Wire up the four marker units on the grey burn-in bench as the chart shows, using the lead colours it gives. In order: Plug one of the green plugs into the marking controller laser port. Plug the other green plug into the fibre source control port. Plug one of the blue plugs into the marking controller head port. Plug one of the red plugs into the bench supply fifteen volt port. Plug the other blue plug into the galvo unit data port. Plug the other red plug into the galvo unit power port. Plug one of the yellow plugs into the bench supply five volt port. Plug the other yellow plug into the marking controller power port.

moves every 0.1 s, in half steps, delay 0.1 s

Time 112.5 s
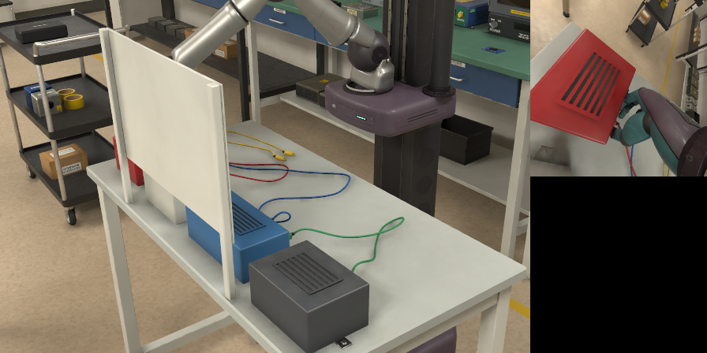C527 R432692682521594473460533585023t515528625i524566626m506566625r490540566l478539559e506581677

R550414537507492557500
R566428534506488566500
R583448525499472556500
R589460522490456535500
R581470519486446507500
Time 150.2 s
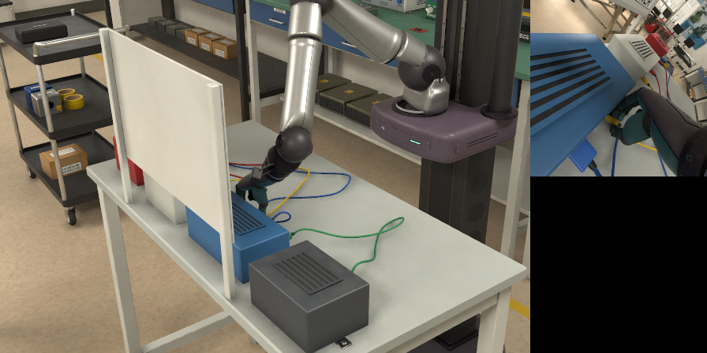C527 R486703603499600501421499561013t515532624i524560626m506560625r490540566l478539559e525586645

Rt500501499i500498499m500494499
Rt501505499i499496499m500498499
Rt501513496i499493498m499496497r500500498l501500498
Rt502520494i498490497m499494496r500500497
R504490504498502500500t502521492i498490496m499492496l501501497
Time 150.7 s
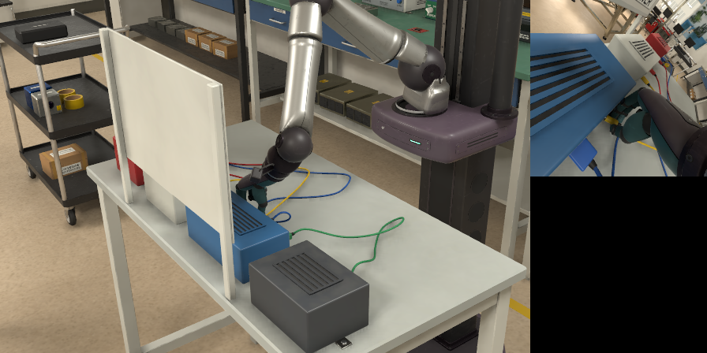C527 R486703603500600500421500561008t515533625i524557626m507556626r490540566l478539559e525586645

R506470504494506502500i498489496m500491496r500500497
R511450509484516505500t503520493r500500497l501500498
R519440515471526508500l500500498
R527448522459536510500i497489496r500500497l500500498
R531462524453542511500e533452556
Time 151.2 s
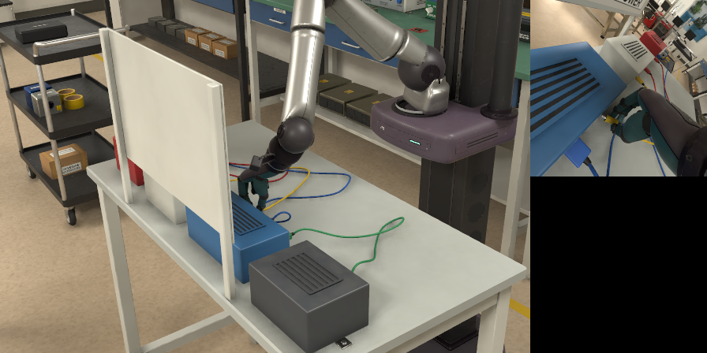C527 R487697604497600494425502566006t514535624i525556626m507556625r490540561l479540555e528581649

R533478524451546513500r500501497l500501498e529462552
R535490524449546513500e527468542
R533498522453544511500e524474532
R529502520459538510500r500501498l500501498e519480523
R523504515468530506500
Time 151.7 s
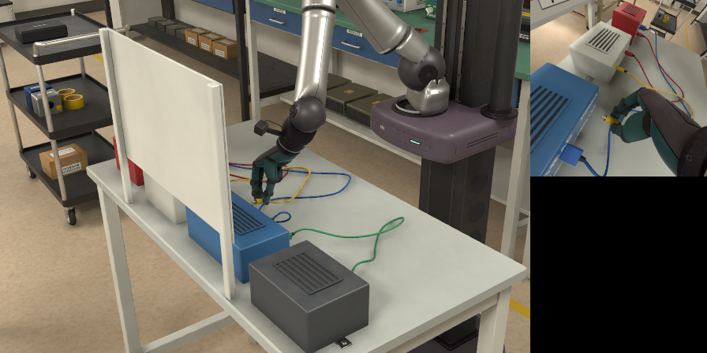C527 R493692607482592464446521582006t514535624i525556626m507556625r490541558l478541553e534572658

R515504511476520505500
R512502507486512503500r500502499
hold
hold
hold
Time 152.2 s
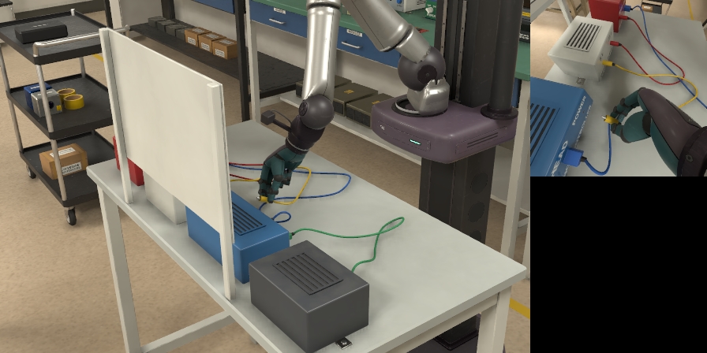C527 R496693608473584454458533584006t514535624i525556626m507556625r490543556l478542551e536571660

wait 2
R492498500505498490500
R484498497509496479500
R476498493516494465500
R473500490519492455500
R471500488521490449500
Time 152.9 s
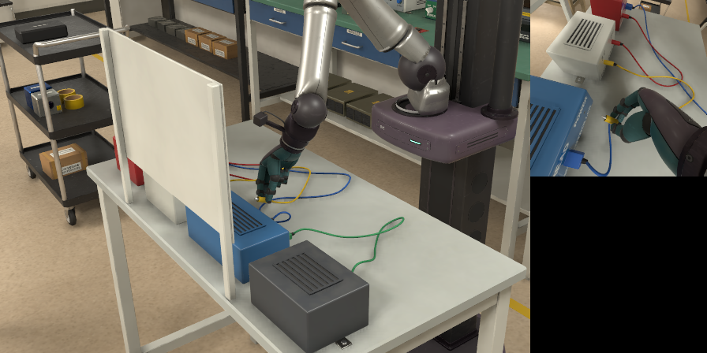C527 R494693608481588457460533585006t514535624i525556626m507556625r490543555l478542551e534572662

R471500488521488449500
R475500488519488453500
R479500489514490461500
R484500493512494471500
R490500495507496480500
